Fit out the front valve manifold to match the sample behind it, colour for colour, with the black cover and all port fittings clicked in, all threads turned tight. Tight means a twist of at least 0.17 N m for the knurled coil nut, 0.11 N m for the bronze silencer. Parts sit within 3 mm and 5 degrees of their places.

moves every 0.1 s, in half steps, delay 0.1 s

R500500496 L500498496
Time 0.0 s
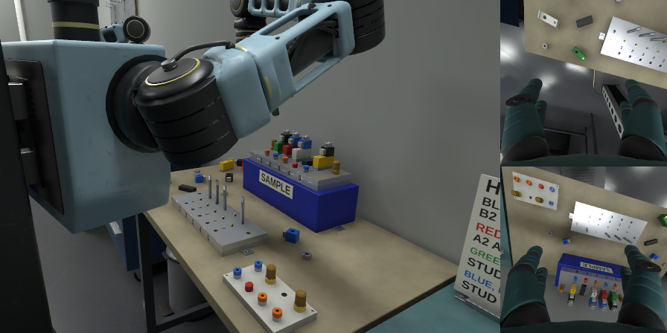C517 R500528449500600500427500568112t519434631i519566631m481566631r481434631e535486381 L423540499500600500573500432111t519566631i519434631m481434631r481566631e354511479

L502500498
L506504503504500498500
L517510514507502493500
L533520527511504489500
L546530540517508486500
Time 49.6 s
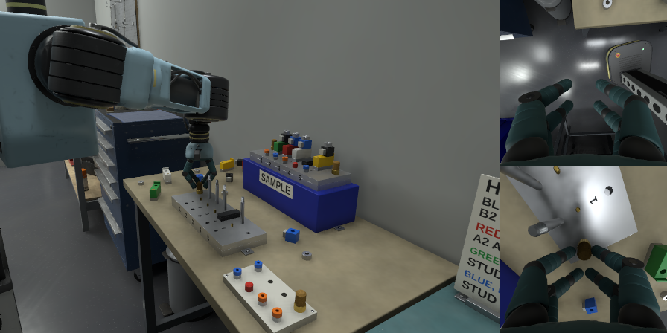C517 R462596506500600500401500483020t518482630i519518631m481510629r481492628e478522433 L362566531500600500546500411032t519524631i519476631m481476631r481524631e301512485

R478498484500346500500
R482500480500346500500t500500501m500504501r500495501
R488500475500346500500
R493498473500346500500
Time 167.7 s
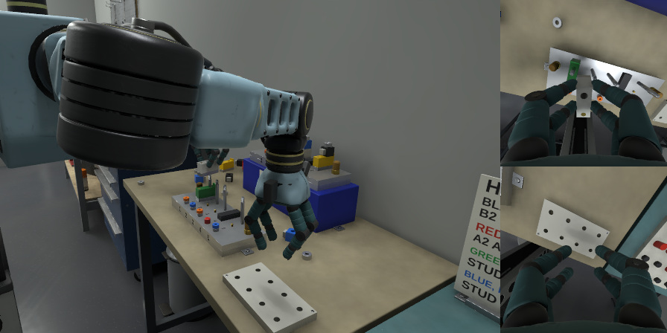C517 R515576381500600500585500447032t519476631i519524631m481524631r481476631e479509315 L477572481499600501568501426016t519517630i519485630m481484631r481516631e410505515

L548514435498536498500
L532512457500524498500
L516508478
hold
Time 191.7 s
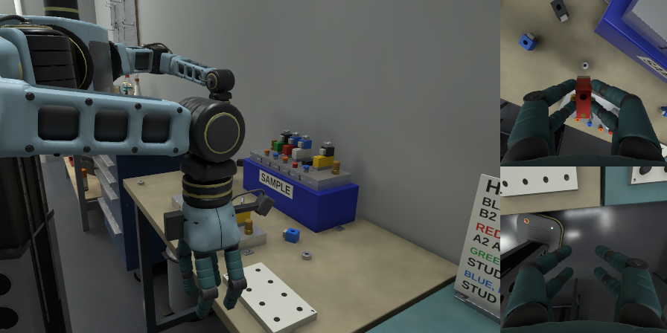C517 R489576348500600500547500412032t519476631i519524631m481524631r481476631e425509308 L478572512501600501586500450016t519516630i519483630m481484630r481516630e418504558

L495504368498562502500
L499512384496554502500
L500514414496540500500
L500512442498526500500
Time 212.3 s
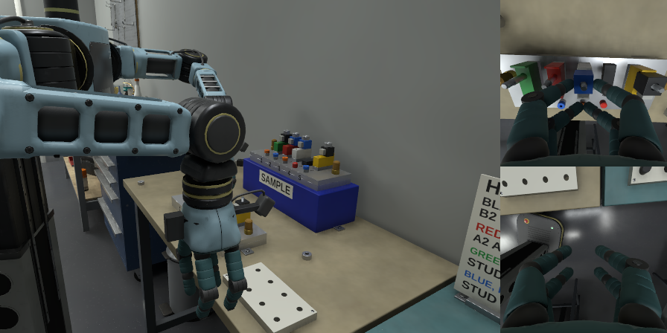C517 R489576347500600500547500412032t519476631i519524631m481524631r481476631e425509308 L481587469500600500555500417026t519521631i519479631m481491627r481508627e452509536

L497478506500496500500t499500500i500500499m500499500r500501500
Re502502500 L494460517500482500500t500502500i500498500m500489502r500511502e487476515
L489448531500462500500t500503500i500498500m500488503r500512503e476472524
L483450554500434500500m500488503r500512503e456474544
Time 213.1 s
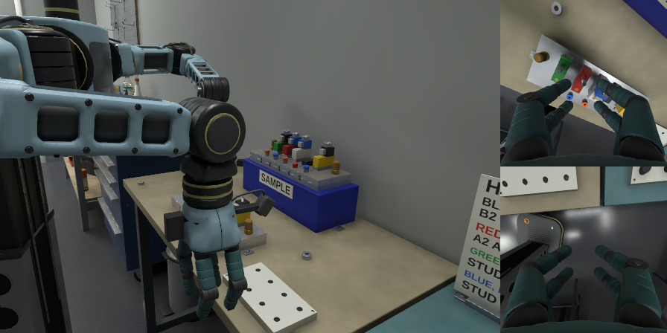C517 R489576347500600500547500412032t519476631i519524631m481524631r481476631e425508308 L476577486501600500596499470034t519525631i519475631m481476631r481524631e437503549

L472504627500360502500
L471514631500360502500
L469526636500360502500r500501500
L466542642500360502500
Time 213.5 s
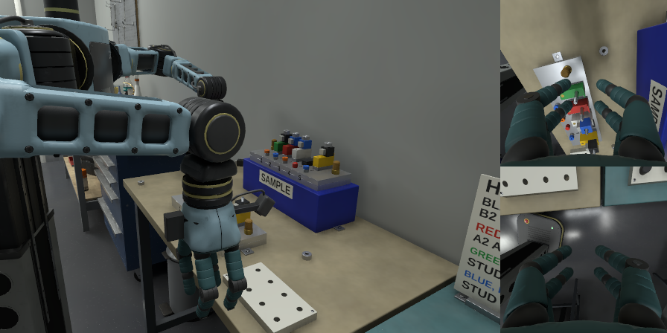C517 R489576347500600500547500412032t519476631i519524631m481524631r481476631e425508308 L473578504501600499592500540034t519525631i519475631m481475631r481525631e422505557

L464554646502360502500
L460562649502360502500
L458566647502362502500
L457562637502374500500
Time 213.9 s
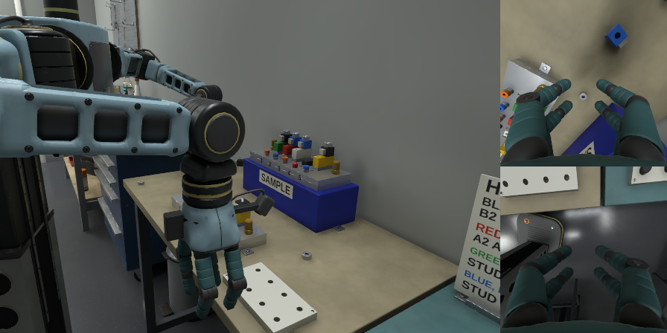C517 R489576348500600500547500412032t519476631i519524631m481524631r481476631e425508308 L466588531500600499524501597034t519525631i519475631m481475631r481525631e399509560

L460554621502390500500
L467540590502418500500
L476528561502444500500
L485514534502470500500
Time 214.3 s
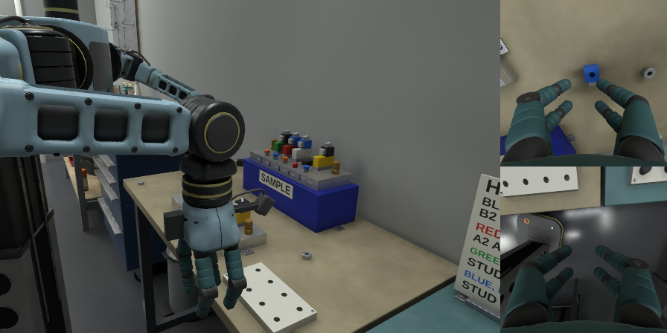C517 R489576348500600500547500412032t519476631i519524631m481524631r481476631e425508308 L460596548500600499471501596034t519525631i519475631m481475631r481525631e391509560

L493506515502486500500
hold
hold
hold
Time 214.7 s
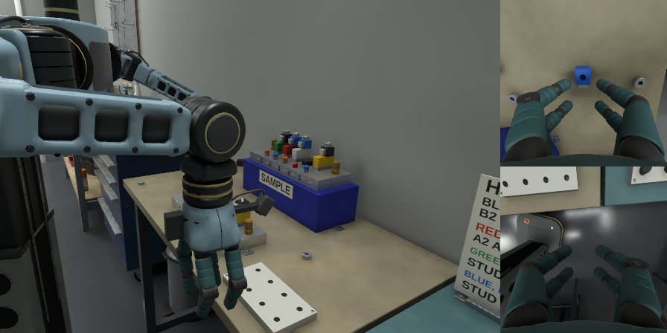C517 R489576348500600500547500412032t519476631i519524631m481524631r481476631e425508308 L460597550500600500465500594034t519525631i519475631m481475631r481525631e391509560

L498506496
L498516496500500500500
L498526496
L498532498
L498530498
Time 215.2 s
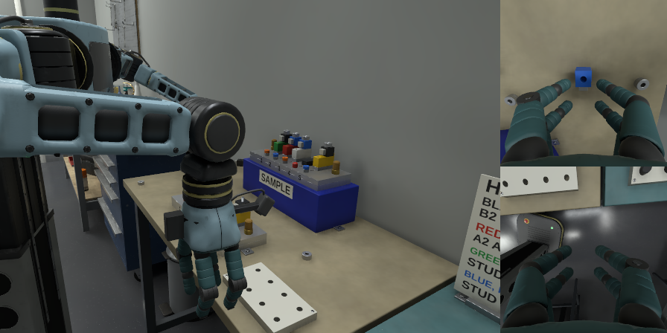C517 R489576348500600500547500412032t519476631i519524631m481524631r481476631e425508308 L460600550500600500465500594034t519525631i519475631m481475631r481525631e393510560

L498524500t500495500i500505500m500505500r500495500
L498514500t500499500i500502500m500502500r500498500
L498508500t500496499i500507498m500507498r500492498
Lt500496500i500504500m500504500r500496500
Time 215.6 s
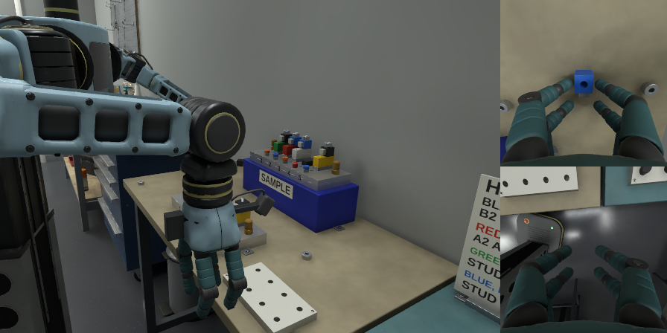C517 R489576348500600500547500412032t519476631i519524631m481524631r481476631e425508308 L460604550500600500465500594029t519523631i519477631m481478631r481523631e394510560

Li500503501m500503501
Lt500497501i500502501m500502501r500498501
Lt500502501i500498501m500503501r500497501
L498496498t500498499i500503499m500502499r500498499
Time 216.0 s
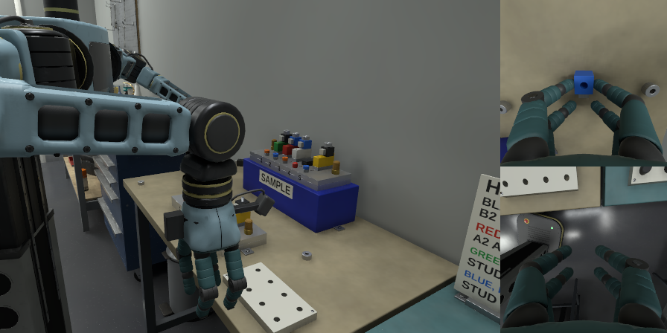C517 R489576348500600500547500412032t519476631i519524631m481524631r481476631e425508308 L460604550500600500465500594024t519520631i519480631m481482631r481518631e394511560

L500494498t500494498i500510497m500508497r500492497
L503488488500510500500t500488496i500517494m500514494r500486494
L506482475500526500500i500518494m500514495r500487495
L513468448500554500500
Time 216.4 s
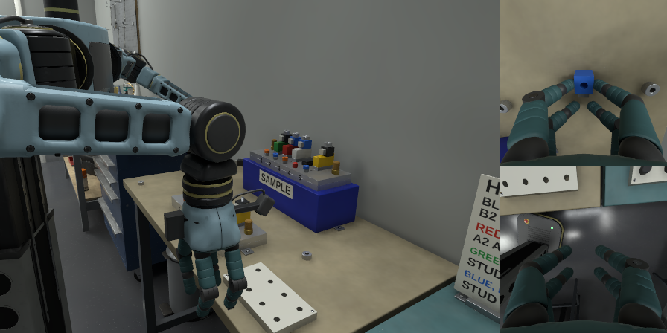C517 R489576348500600500547500412032t519476631i519524631m481524631r481476631e425508308 L460603549500600500468500595021t519519630i519481631m481492627r481508627e394510560

L522454421500582500500t500489497m500504499r500496499
L528438395500610500500e540494502
L530430376500628500500e555490503
L526424371500638500500e564484500
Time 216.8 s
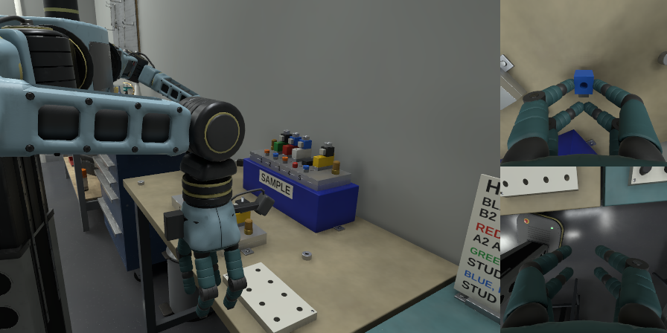C517 R489576348500600500547500412032t519476631i519524631m481524631r481476631e425508308 L464595535500600500516500599020t519518631i519482631m481494627r481507627e400510560

L521424369500642500500
L518424374500644500500
L516426376498644500500
L514436380498644500500e594474477
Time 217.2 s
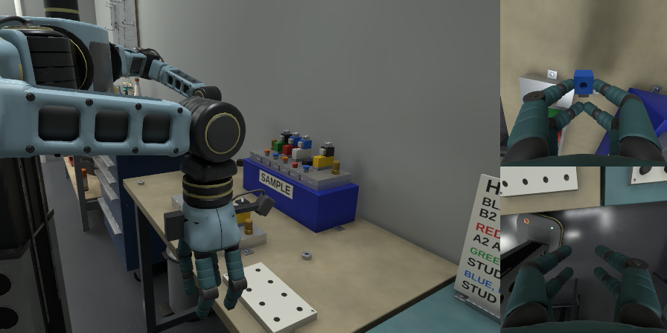C517 R489576348500600500547500412032t519476631i519524631m481524631r481476631e425509308 L469583514500600501584499554020t519518631i519481631m481494627r481507627e413507559

Re502500500 L513448384498642502500e601472468
L513466390500642500500e601474462
L514482394498640500500e598484454
L513498406498632500500e588490453
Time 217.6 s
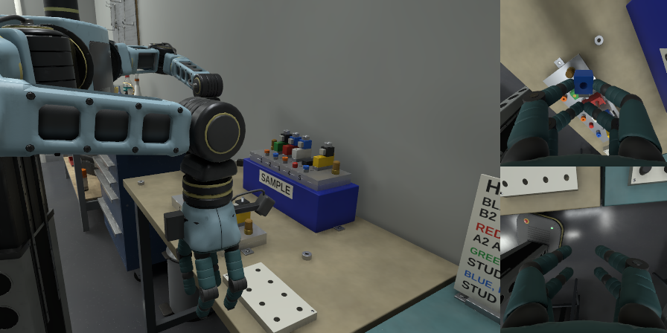C517 R489576347500600500547500412032t519476631i519524631m481524631r481476631e425508308 L471575494500600501596500474020t519518631i519481631m481494627r481507627e430503554

L512510418498616500500
L510514441498588500500
L506514461498560500500
L504508480498532500500
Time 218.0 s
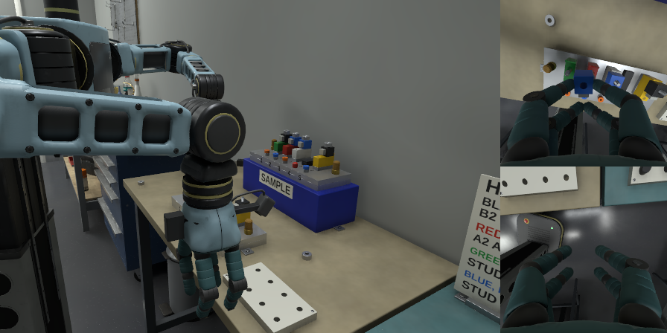C517 R489576347500600500547500412032t519476631i519524631m481524631r481476631e425508308 L474576481500600501561501421020t519518631i519481631m481494627r481507627e441502547

L501504492498514498500
hold
hold
hold
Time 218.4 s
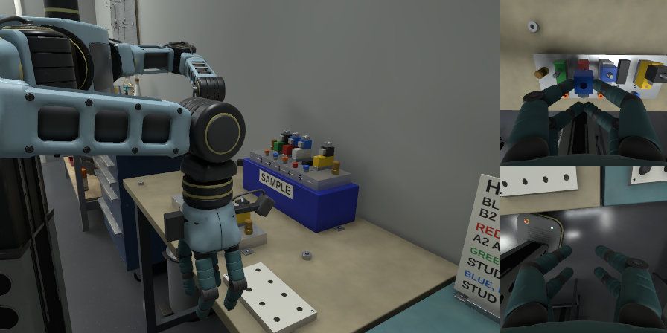C517 R489576347500600500547500412032t519476631i519524631m481524631r481476631e425508308 L474577479500600500553500415020t519518631i519481631m481494627r481507627e442503546

L498502502496496504500
L500504502495494509500
L500506502
L500508502
